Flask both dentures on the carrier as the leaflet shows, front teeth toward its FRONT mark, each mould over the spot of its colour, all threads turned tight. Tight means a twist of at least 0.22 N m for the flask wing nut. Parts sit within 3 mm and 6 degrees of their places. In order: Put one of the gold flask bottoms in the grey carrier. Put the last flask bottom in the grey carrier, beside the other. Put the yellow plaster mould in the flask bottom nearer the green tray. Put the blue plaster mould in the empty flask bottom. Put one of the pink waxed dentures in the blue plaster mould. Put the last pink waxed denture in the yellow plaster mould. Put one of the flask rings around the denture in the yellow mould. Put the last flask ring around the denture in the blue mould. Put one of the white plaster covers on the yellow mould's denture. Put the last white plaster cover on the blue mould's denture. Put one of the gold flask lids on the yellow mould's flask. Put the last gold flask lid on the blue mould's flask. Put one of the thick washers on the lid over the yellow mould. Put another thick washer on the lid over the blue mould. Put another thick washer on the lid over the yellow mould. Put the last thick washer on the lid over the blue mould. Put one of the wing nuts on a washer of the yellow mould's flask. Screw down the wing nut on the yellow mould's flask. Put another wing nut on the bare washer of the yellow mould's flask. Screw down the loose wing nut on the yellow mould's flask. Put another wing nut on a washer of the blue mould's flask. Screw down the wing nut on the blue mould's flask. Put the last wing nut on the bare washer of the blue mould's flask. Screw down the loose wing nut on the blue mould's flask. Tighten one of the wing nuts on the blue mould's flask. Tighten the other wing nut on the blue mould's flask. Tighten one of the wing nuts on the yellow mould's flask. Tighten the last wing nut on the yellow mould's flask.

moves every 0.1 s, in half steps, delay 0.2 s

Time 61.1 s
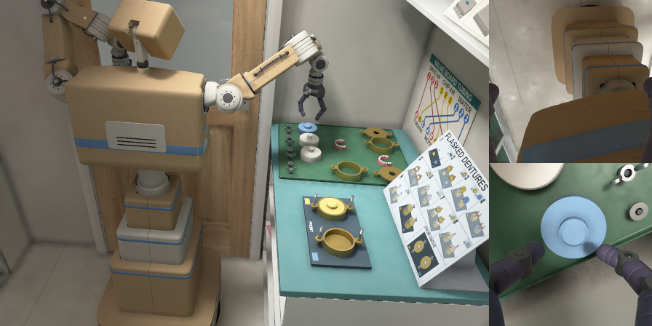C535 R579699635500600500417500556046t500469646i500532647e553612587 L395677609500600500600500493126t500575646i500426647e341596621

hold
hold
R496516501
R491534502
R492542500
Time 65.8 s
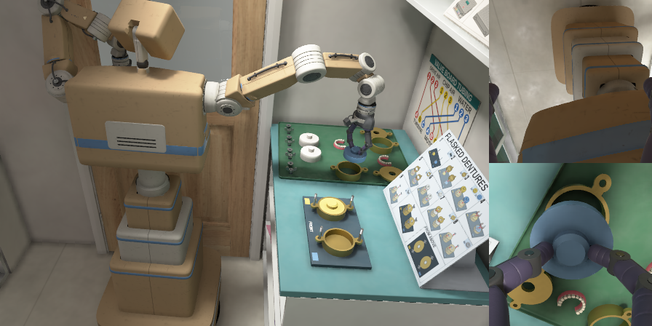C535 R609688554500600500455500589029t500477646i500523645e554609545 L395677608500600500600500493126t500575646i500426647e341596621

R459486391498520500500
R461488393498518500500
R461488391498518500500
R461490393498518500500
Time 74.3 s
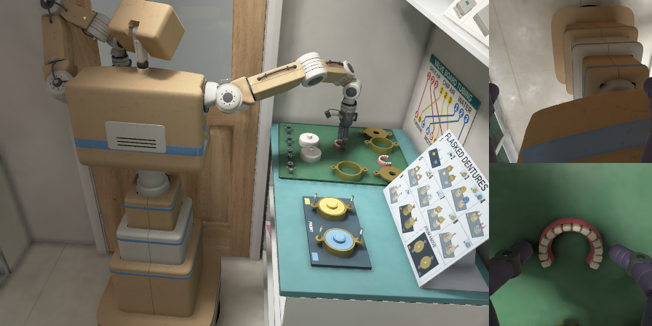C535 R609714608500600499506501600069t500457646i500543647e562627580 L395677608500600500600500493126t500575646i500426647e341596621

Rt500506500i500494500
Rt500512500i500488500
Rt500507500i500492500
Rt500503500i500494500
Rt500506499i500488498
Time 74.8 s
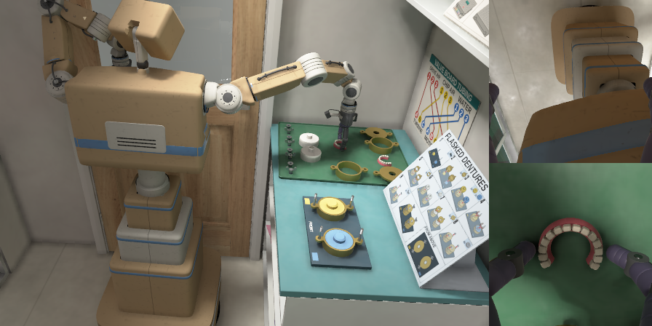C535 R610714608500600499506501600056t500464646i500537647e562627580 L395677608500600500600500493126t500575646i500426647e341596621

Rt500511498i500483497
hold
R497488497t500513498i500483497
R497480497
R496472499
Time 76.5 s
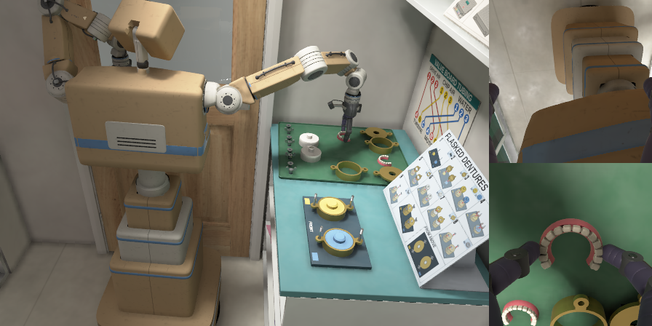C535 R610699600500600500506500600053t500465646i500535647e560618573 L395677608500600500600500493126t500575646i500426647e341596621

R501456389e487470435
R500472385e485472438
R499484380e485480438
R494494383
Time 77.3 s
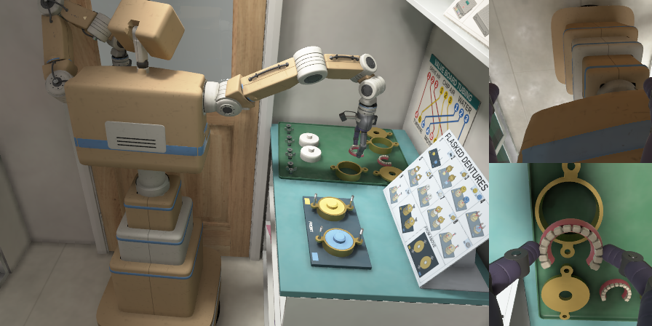C535 R610690556500600501505499600053t500465646i500535647e555610547 L395677608500600500600500493126t500575646i500426647e341596621

R460496389
R458496388
R458496388
R458496388
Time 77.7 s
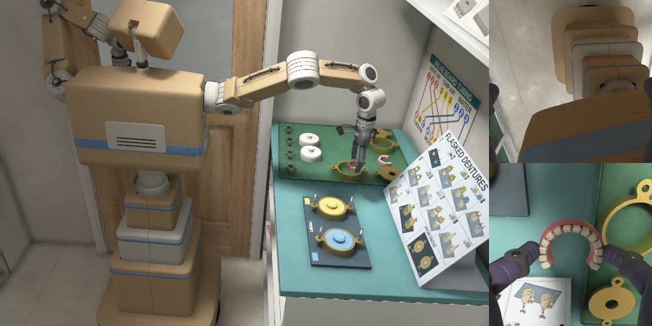C535 R602690530500600500505500600053t500465646i500535647e546608529 L395677608500600500600500493126t500575646i500426647e341596621

R460496389
R460496389
R460496389
R459498391
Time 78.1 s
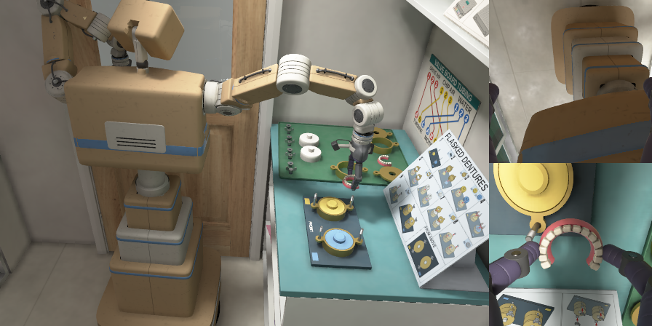C535 R595690510500600500505500600053t500465646i500535647e541608522 L395677608500600500600500493126t500575646i500426647e341596621

R460498389
R460496389
R461498393498498500500
R462510398
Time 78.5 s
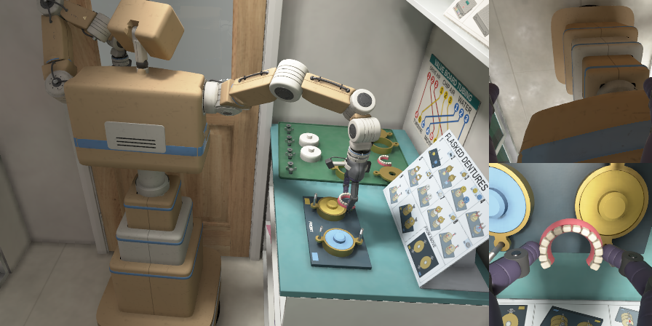C535 R587690487500600501505499600053t500465646i500535647e537610517 L395677608500600500600500493126t500575646i500426647e341596621

R467524409
R480540441
R492548475
R497534495
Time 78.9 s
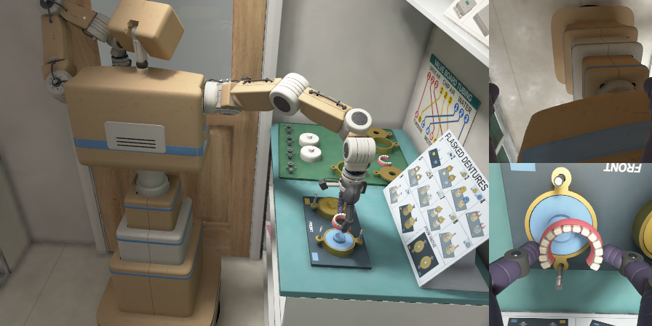C535 R580693466500600501504499600053t500465646i500535647e539618512 L395677608500600500600500493126t500575646i500426647e341596621

hold
R498498501
hold
R500500502
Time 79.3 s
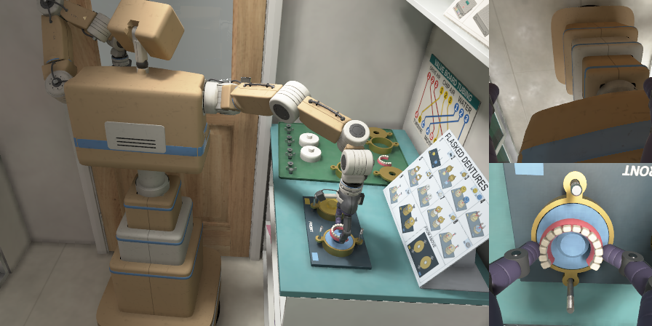C535 R579700465500600500504500600053t500465646i500535647e539623510 L395677608500600500600500493126t500575646i500426647e341596621

R500508502
R499518504
R500518502
R500512502
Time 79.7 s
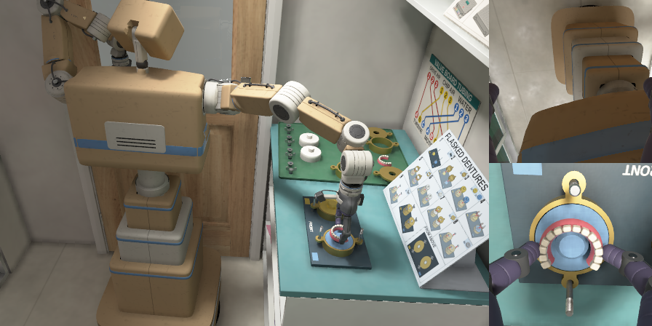C535 R579701465500600500504500600053t500465646i500535647e539623510 L395677608500600500600500493126t500575646i500426647e341596621

R498510500
R498510500
hold
R498500501
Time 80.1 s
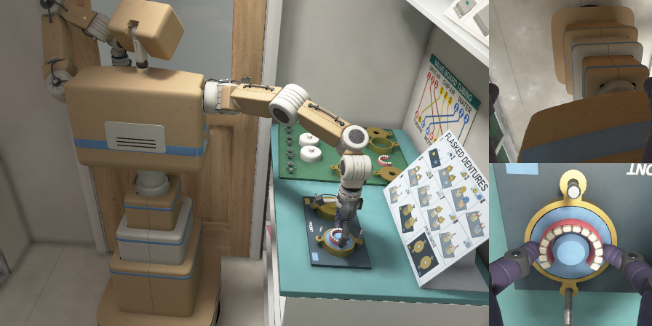C535 R580705465500600500504500600053t500465646i500535647e539625509 L395677608500600500600500493126t500575646i500426647e341596621

hold
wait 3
R498498501
R499498504
hold
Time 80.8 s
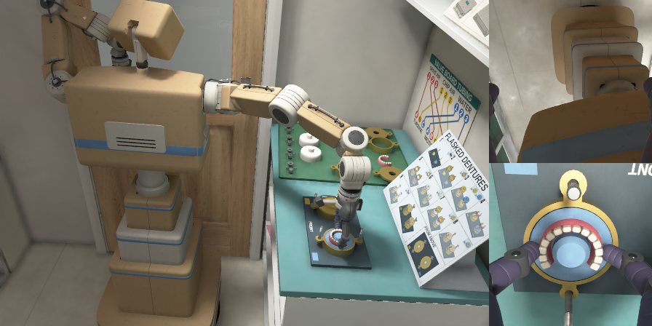C535 R580705465500600500504500600053t500465646i500535647e538625509 L395677608500600500600500493126t500575646i500426647e341596621

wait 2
Rt500506499i500491499
Rt500499500i500499500
Rt500498500i500502500
Rt500496500i500504500
Rt500492500i500509500
Rt500492500
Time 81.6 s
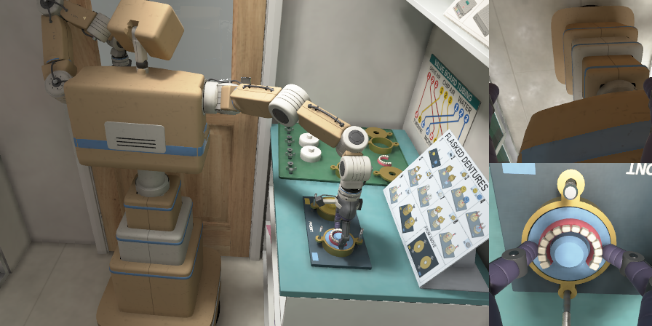C535 R580705466500600500504500600058t500462646i500537647e538625509 L395677608500600500600500493126t500575646i500426647e341596621

Rt500495500i500506500
Rt500499500i500503500
R498482501t500502500i500499500
R498456501
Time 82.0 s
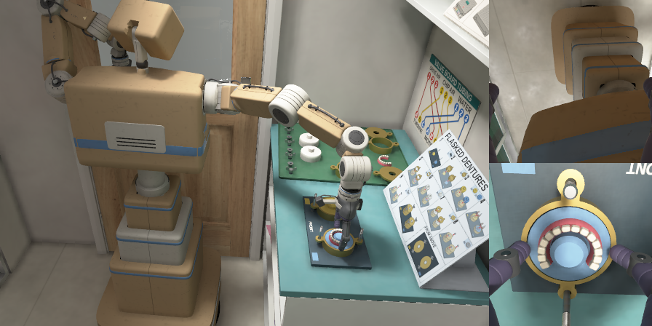C535 R580705466500600500504500600072t500455646i500544647e538625509 L395677608500600500600500493126t500575646i500426647e341596621

R504434516500502500500t500501500
R515426541502506500500
R526442568502508500500
R536468587500510500500
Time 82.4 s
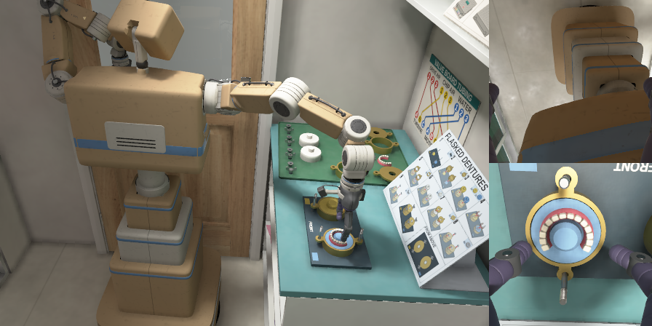C535 R581696468500600500505500600070t500457646i500543647e538621511 L395677608500600500600500493126t500575646i500426647e341596621

R541488601500512500500
R543496601502512500500
R544496604502512500500
R541498601502512500500
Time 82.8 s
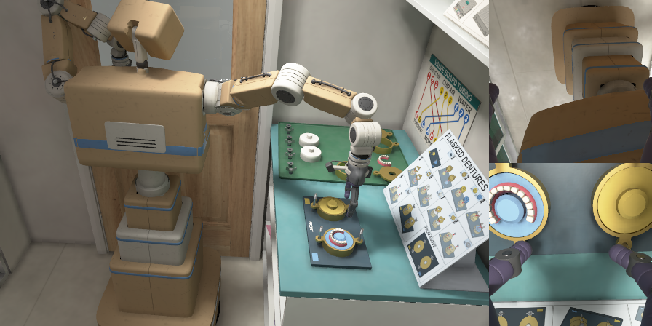C535 R589690487500600499513501599069t500457646i500543647e539613516 L395677608500600500600500493126t500575646i500426647e341596621

R542500603502512500500
R543500601502514499500
R543504599502514499500
R542506597502512499500
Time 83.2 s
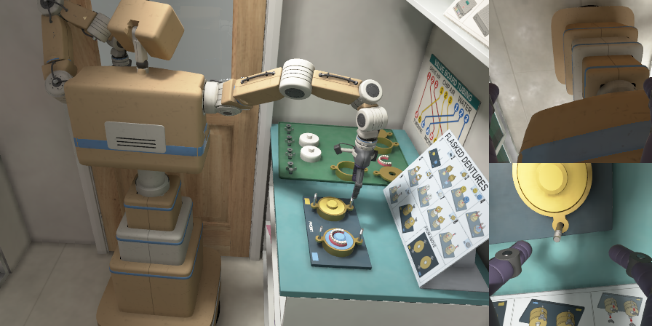C535 R599691511500600499523501597069t500457646i500543647e545612524 L395677608500600500600500493126t500575646i500426647e341596621

R541512599502512500500
R541516599502512500500e541516560
R543520599500512498500
R543520599500512498500
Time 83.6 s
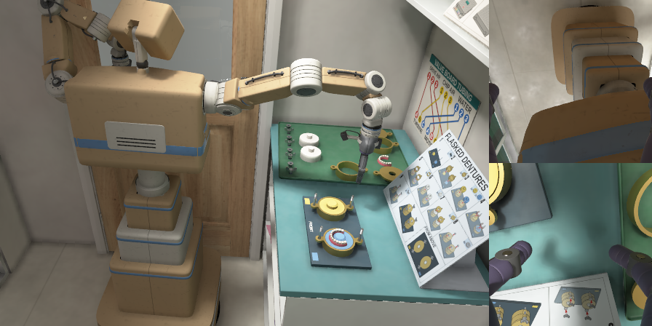C535 R607693529499600500530501595069t500457646i500543647e551614531 L395677608500600500600500493126t500575646i500426647e341596621

R542520597502512499500
R542522597502512499500
R542522595500512498500
R541520593500512498500
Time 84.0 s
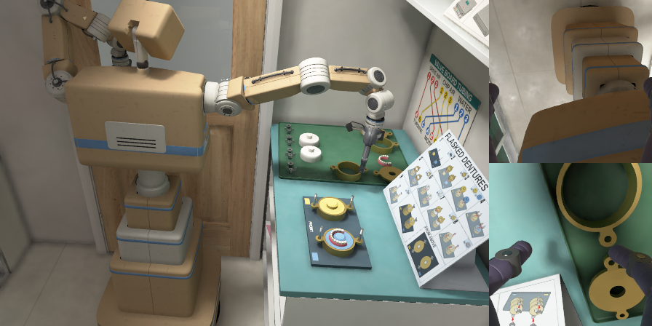C535 R616698551499600500539501592069t500457646i500543647e560619547 L395677608500600500600500493126t500575646i500426647e341596621

R533518581502510499500
R526512562502508499500
R519506540
R508500516
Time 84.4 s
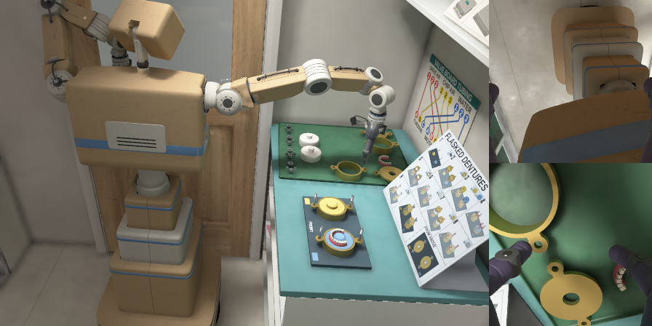C535 R624703569499600499546501589069t500457646i500543647e565627566 L395677609500600500600500493126t500575646i500426647e341596621

hold
R498494500502500499500
R496496499
B502496500
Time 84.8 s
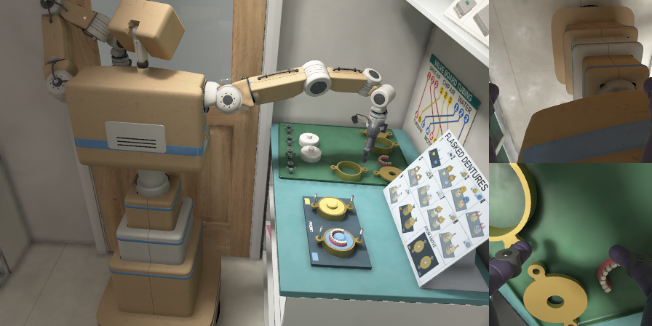C535 R626703573500600500547500588069t500457646i500543647e565630570 L395677608500600500600500493126t500575646i500426647e341596621

B507485500
B514471500
B520460500
B521458500
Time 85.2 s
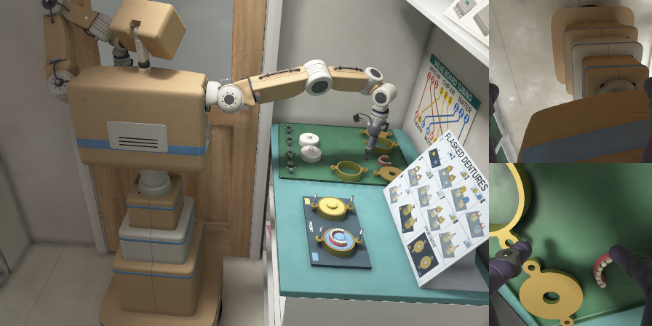C535 R629703574500600500548500588069t500457646i500543647e568630571 L398677610500600500600500493126t500575646i500426647e343596622

B518464500
B512475500
hold
hold
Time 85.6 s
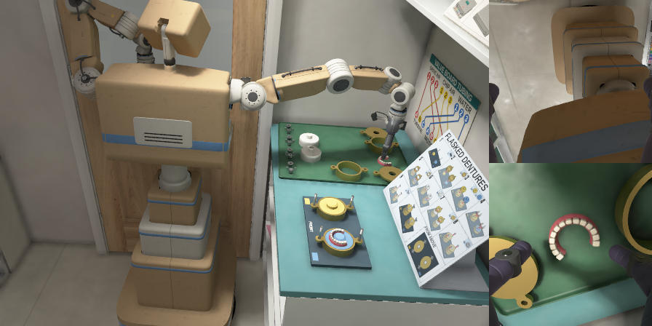C535 R649704582499600500548500588069t500457646i500543647e586630579 L418677618499600500600501493126t500575646i500426647e362596629

hold
hold
hold
hold
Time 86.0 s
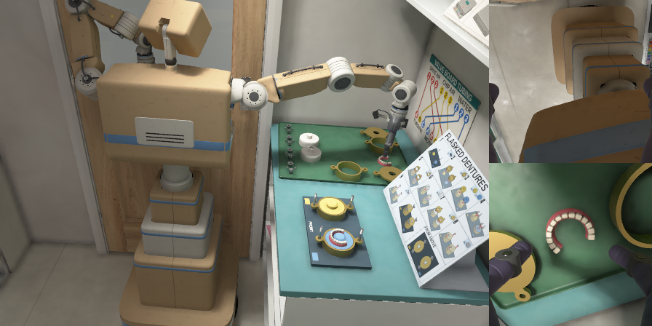C535 R648703582500600500548500588069t500457646i500543647e587630579 L416677617500600500600500493126t500575646i500426647e362596629

hold
hold
hold
hold
